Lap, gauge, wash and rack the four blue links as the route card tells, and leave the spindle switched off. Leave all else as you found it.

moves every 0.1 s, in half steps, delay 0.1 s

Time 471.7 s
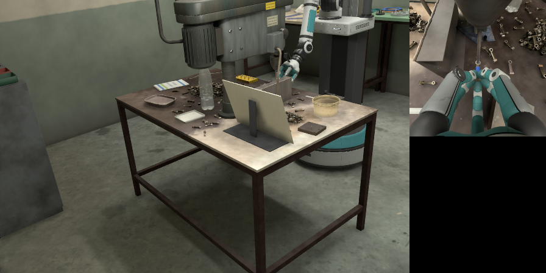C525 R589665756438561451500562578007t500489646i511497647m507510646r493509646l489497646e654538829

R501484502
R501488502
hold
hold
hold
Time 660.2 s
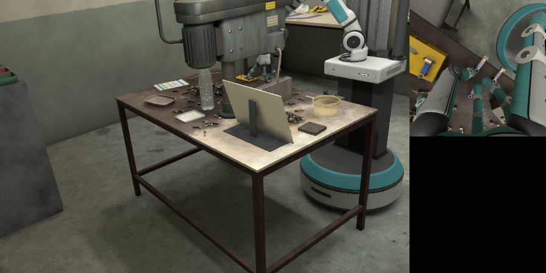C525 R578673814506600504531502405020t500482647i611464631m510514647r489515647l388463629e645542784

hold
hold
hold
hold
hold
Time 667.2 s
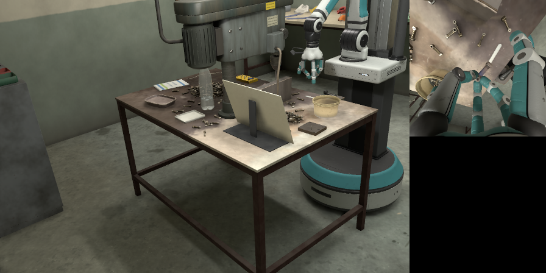C525 R622647719500600501599499517007t500489646i590471645m507509646r493509645l411471645e690528768

R477514388498494501500
R477514388498492501500
R477512388498492501500
R477512389497494499500
R479514389497494499500
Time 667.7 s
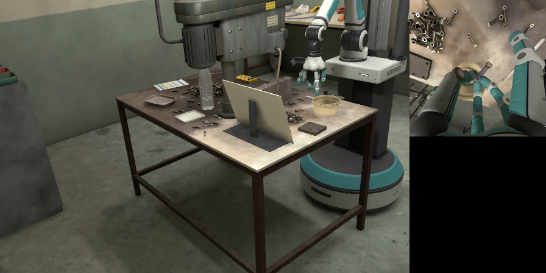C525 R615651685500600500597500525007t500489646i590471645m507509646r493509645l411471645e674531750

R477516389498492501500
R475516390498490501500
R473518391498488501500
R472522393498484501500
R471524396498480501500
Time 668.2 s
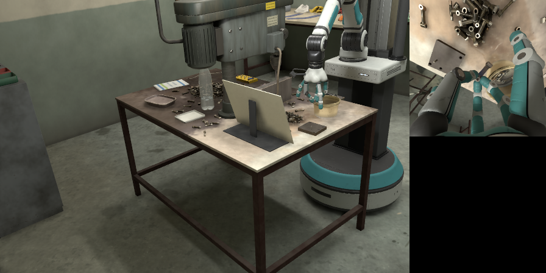C525 R609656654500600500594500534007t500489646i590471645m507509646r493509645l411471645e662542729

R472524398498480501500
R475522409498482501500
R479518425498486501500
R484512446498490501500
R489506468498494501500
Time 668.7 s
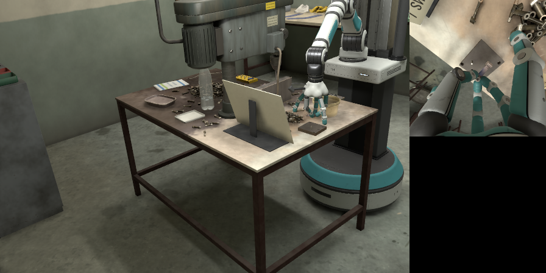C525 R602662629500600500587500549007t500489646i590471645m507509646r493509645l411471645e653560710

R495500487
R499498498498498501500
hold
hold
R499498503
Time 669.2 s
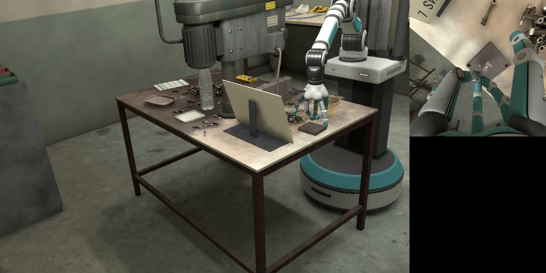C525 R601663626500600500586500551007t500489646i590471645m507509646r493509645l411471645e652564707

hold
R498498505
hold
hold
Ri499500501m494493495r505494496
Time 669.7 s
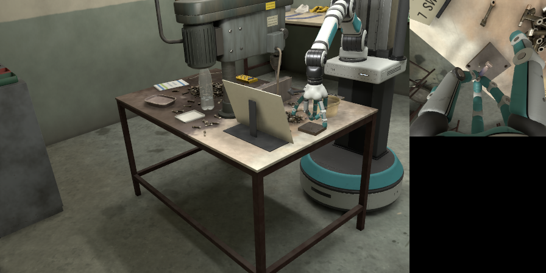C525 R601663626500600500586500551007t500489646i590471645m507509646r493509645l411471645e652564707

hold
hold
hold
hold
hold
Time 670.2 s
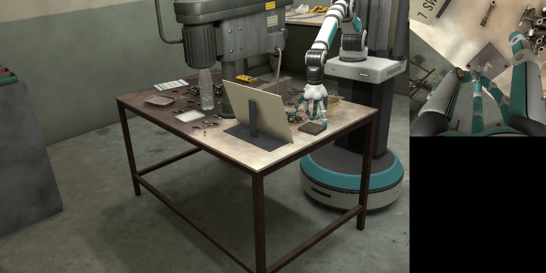C525 R601663626500600500586500551007t500489646i589471645m506510646r493509645l411471645e652564707

hold
hold
hold
hold
hold
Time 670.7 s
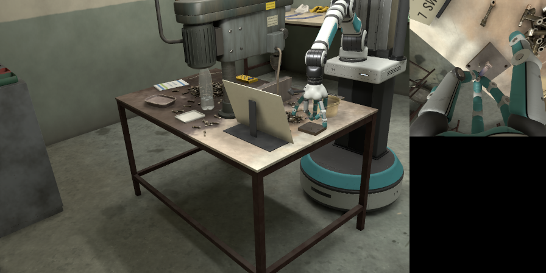C525 R601663626500600500586500551007t500489646i589471646m506510646r493509645l411471645e652564707

hold
hold
hold
hold
hold
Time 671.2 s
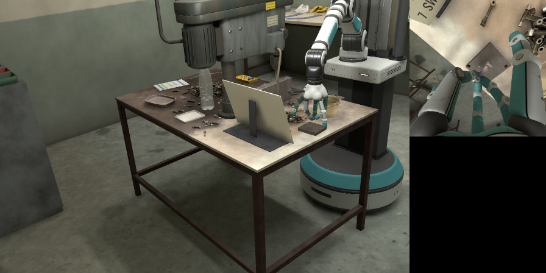C525 R601663626500600500586500551007t500489646i589471646m506510646r493509645l411471645e652564707

hold
hold
hold
hold
hold
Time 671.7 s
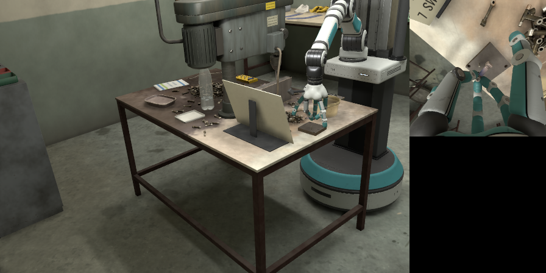C525 R601663626500600500586500551007t500489646i589471646m506510646r493509645l411471645e652564707

Rm495492495
hold
hold
hold
hold
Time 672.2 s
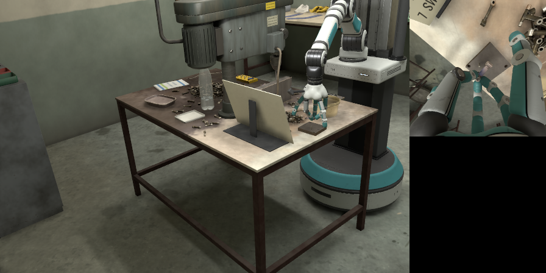C525 R601663626500600500586500551007t500489646i589471646m507509646r493509645l411471645e652564707

hold
hold
hold
hold
hold
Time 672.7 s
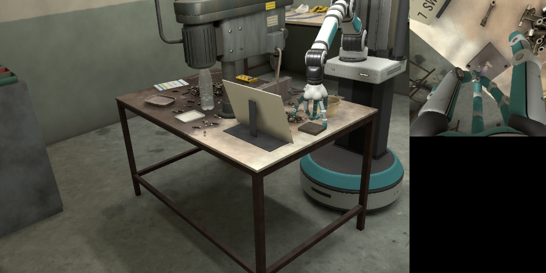C525 R601663626500600500586500551007t500489646i589471646m507509646r493509645l411471645e652564707

hold
hold
hold
hold
R499498503
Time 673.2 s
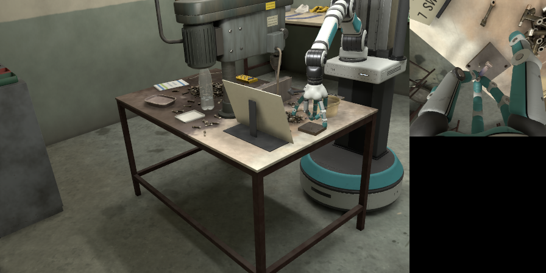C525 R601663626500600500586500551007t500489646i589471646m507509646r493509645l411471645e652564707

R497508503508500504500
R495520504515500506500
R495532504517500507500
R494534506515500507500
R498528505510500505500
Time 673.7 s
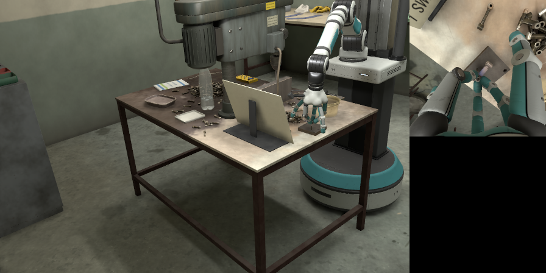C525 R600669627496599510586499551007t500489646i589471646m507509646r493509645l411471645e651569703

R499520503503500501500
R499518504495500498500
R499516504489500498500
R499512504488500496500
R499508504490500495500
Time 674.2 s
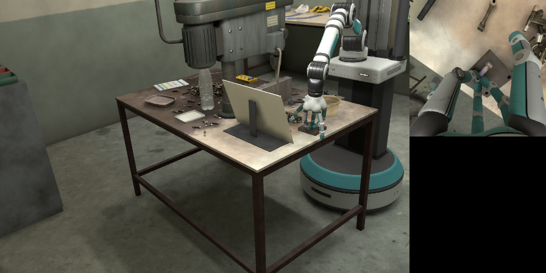C525 R599675627496600508586499551007t500489646i589471646m507509646r493509645l411471645e650572702

hold
hold
R501504502
hold
hold
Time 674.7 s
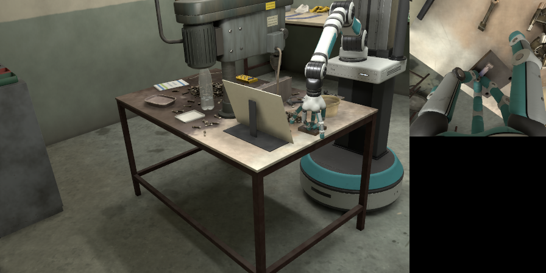C525 R599675627498600505586500551007t500489646i589471646m507509646r493509645l411471645e650571703

hold
hold
hold
hold
hold
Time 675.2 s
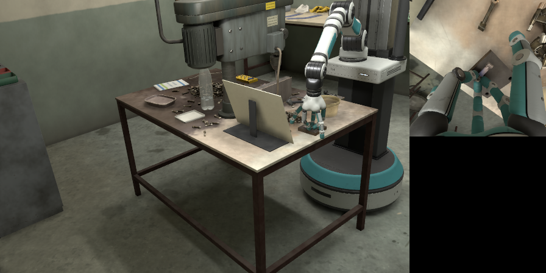C525 R599675627498600505586500551007t500489646i589471646m507509646r493509645l411471645e650571703

R501500502503500501500m494491494r504492495
R501492502505500502500
R501478502507500502500
R503464501505500502500
R503464501
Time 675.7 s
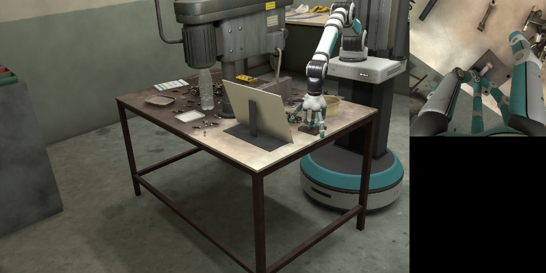C525 R599673627496600509586499551007t500489646i589471646m506509646r493509645l411471645e650571703

R504470505
R510478516
R523482530500502500500
R543476551497506499500
R558468571495510498500
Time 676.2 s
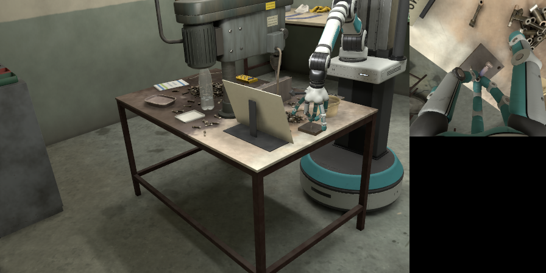C525 R603666631496600509587499550007t500488646i589471646m506509646r493509645l411471645e653565706

R566462583495512498500
R569464586495512498500
R570466588495514498500
R567470591495518498500
R564472590495520498500t500510494r506493495
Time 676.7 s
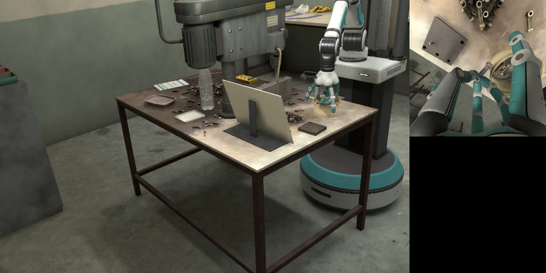C525 R622657654498600503592501539007t500488646i589471646m506509646r493509645l411471645e665543725

R560476583497520497500
R545482563497516497500
R528490539499512498500
R513494521
hold
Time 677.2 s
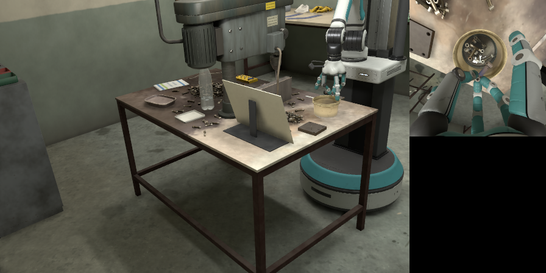C525 R634653671500600500597500525006t500489646i589471646m506509646r493509645l411471645e676533743

hold
hold
hold
hold
hold
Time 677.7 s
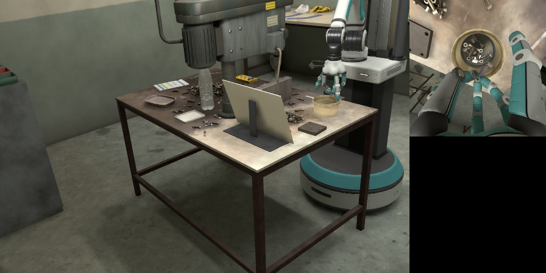C525 R634652671500600501597500525006t500489646i589471646m506509646r493509645l411471645e676532744

Rt499510494
Rt499510494m495491494
R501498502498500501500t499510494
Rt499510494
hold
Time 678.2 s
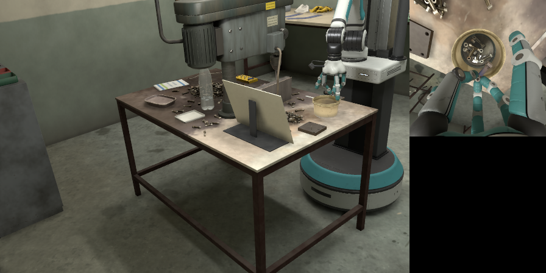C525 R634652671500600500597500525006t500489646i589471646m507509646r493509645l411471645e676532744

hold
hold
hold
hold
hold
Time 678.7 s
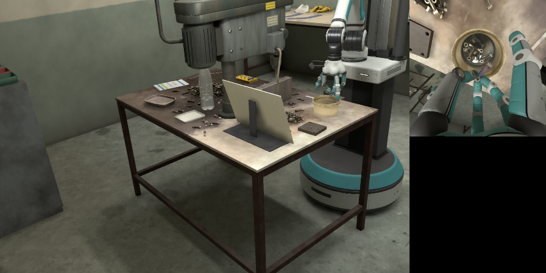C525 R634652671500600500597500525006t500489646i589471646m507509646r493509645l411471645e676532744

hold
hold
hold
hold
hold
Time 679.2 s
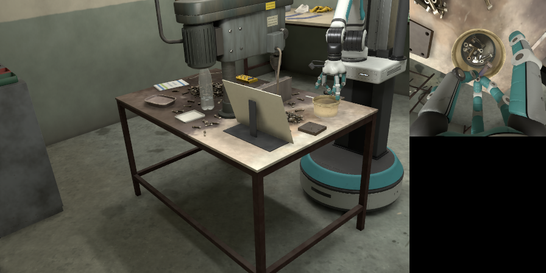C525 R634652671500600500597500525006t500489646i589471646m507509646r493509645l411471645e676532744

hold
hold
hold
hold
hold
